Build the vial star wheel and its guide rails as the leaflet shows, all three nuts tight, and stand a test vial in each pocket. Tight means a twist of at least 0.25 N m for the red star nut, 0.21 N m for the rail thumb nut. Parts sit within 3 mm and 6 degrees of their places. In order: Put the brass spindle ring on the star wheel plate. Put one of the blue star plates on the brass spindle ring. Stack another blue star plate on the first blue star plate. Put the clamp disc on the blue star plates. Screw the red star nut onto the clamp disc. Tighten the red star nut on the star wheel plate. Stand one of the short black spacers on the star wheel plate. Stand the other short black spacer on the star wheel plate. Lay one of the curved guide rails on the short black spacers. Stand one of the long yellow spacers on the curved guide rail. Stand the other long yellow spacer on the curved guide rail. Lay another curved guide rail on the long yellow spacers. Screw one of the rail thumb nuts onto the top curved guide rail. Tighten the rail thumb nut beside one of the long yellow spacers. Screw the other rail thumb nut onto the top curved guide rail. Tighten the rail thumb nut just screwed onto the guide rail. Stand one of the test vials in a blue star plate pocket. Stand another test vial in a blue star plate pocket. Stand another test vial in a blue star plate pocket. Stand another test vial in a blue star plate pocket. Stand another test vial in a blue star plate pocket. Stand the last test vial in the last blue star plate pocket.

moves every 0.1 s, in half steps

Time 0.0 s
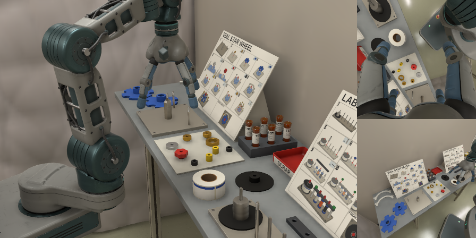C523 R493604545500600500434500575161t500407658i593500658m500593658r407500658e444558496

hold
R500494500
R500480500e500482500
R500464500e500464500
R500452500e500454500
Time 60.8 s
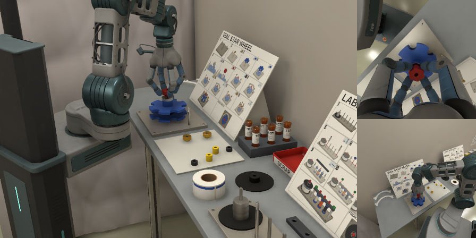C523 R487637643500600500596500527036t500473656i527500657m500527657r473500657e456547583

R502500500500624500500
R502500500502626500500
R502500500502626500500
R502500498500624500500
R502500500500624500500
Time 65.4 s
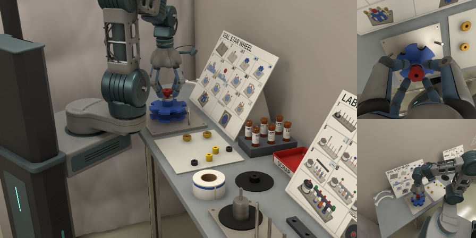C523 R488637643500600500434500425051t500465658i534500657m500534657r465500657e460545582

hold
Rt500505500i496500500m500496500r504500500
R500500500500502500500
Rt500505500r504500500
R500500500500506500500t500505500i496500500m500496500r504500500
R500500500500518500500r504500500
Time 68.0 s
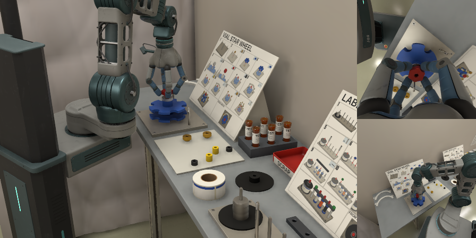C523 R487638643500600500600500506037t500473657i527500656m500529657r471500657e457546583

R502498498502620500500
R504498498500620500500
R502498498500620500500
R502498496500620500500
R502498496500620500500e488506501
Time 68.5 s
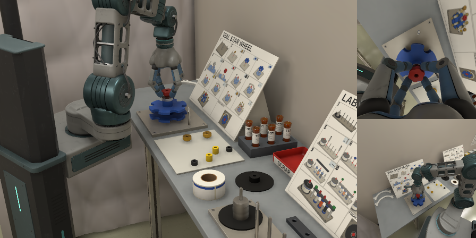C523 R487638643500600500552500415037t500473657i527500656m500529657r471500657e456547583

R502498498500620500500
R500498496500612500500
R500498498500572500500
R500498498500530500500
hold
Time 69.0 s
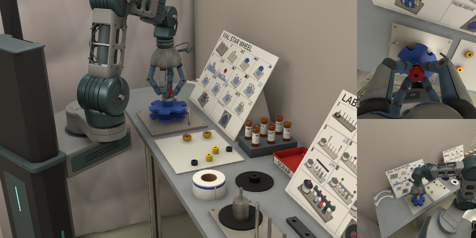C523 R487638643500600500479500402037t500473657i527500656m500529657r471500657e455548584

Rt500505498i494501498m500491496r508501497
Rt500506498i493501497m500490495r509501496
Rt500503499i496500499m500495498r505500498
R500498498500498500500t500501500i499500500m500500501r501500500
R500498498500492500500t500498500i502500500m500502500r498500500
R500500498500482500500t500496500i504500500m500504500r496500500
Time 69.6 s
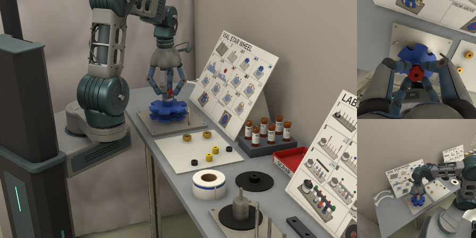C523 R488638643500600500483500401041t500470657i529500657m500530657r469500657e455548583

R500500498500454500500t500496500i504500500m500504500r496500500
R500500500500416500500i503500500m500503500
R500498502500388498500t500498500i502500500r499500500
R500500502500380498500t500498500i502500500m500501500
R500500500500380500500i502500500m500501500e500500502
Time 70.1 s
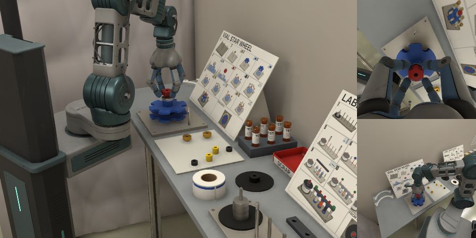C523 R487638643500600501562500422049t500466657i533500657m500534657r466500657e456547583

R500500500498380500500r499500500
R498500500500380500500t500499500i502500501m500501500
R500500502500378500500
R502500500500380500500
R500500500500380500500
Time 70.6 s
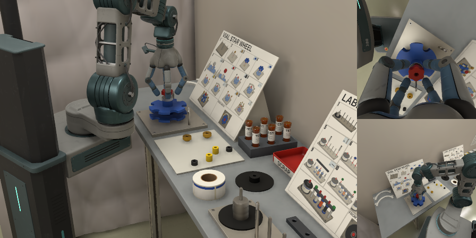C523 R487638643500600501598500519051t500465657i535500658m500535657r465500657e457546583

R500500500500380500500
R500500500500380498500
R500500500500380498500
R500500500498380500500
R500500500498380500500
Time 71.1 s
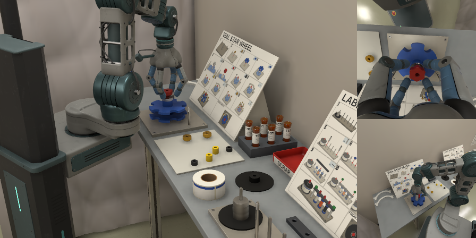C523 R488638643500600500529500596051t500465657i535500658m500535657r465500657e459545582

R500498500500380500500
R498500500500380498500e496502500
R498500500500378498500
R498500500500378500500
R502500502500380500500
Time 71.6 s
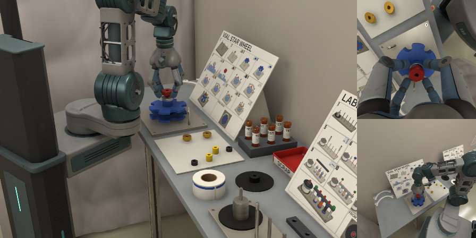C523 R487638643500600501428499570051t500465657i535500658m500535657r465500657e459545582

R502500500500380500500
R500498500500380498500
R500500500500380498500
R500502500500380498500
R500500500500380500500
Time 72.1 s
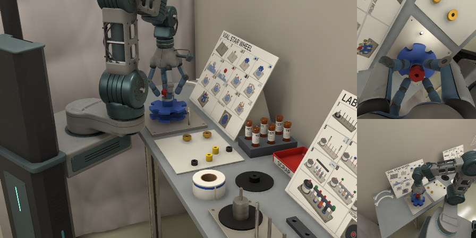C523 R487638643500600500405500469051t500465657i535500658m500535657r465500657e460545582

R500500500500380500500
R500500500500406500500
R500500500500452498500
hold
hold
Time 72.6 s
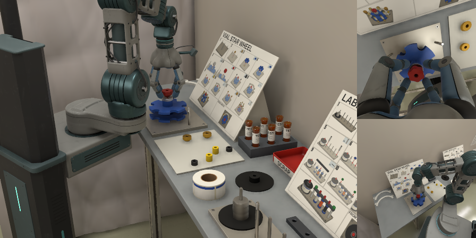C523 R487638643500600500434500425051t500465657i535500658m500535657r465500657e460545582

hold
Rt500505500i494500500m500496500r505500500
hold
R500500500500502500500t500505500m500496500
R500500500500506500500t500505500i495500500m500496500r505500500
R500498500500518500500m500496500r501500500
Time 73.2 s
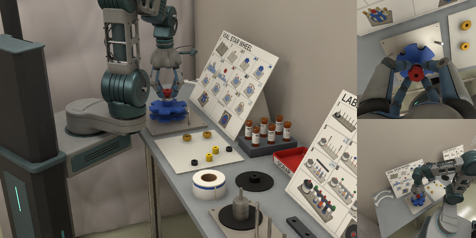C523 R487638643500600500433500426041t500471658i529500658m500530657r469500658e460545582

R500500500500536500500t500501500i499500500m500500501
R500500500500570500500t500503498i494500497m500495498r506500497
R500500500500600500500t500506497i490500496m500490496r511500496
R500500500500616502500t500507497i489500495m500489495r512500495
R500500500500620502500t500507497i488500495m500489495r512500495e492502503
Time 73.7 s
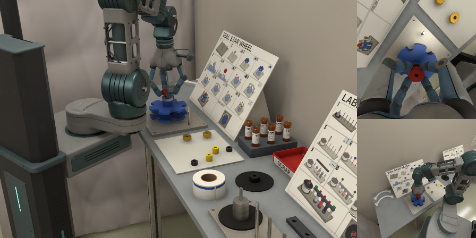C523 R487638643500600500401500485037t500473657i527500657m500528657r471500657e460545582

R500498500500620500500m500488495r512500495
R500498500500620500500i488500495
R500498502500620500500
R502498500500620500500
R502498502500620500500
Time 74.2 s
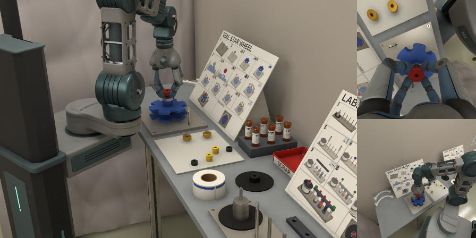C523 R487638643500600500432500573036t500473656i526500657m500528657r472500656e459545582

R502498502500620500500
R502498500502620500500
R502498500502620500500e492504499
R504498500500620500500
R504498500500620500500
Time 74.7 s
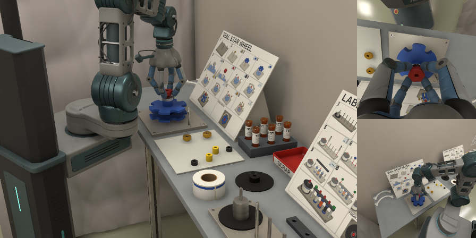C523 R487638643500600500532500595036t500473656i527500657m500528657r472500656e458546583

R504498500500620500500
R504498500500620500500
R504498498500620500500
R504498498500620500500e488504499
R504498498500622500500
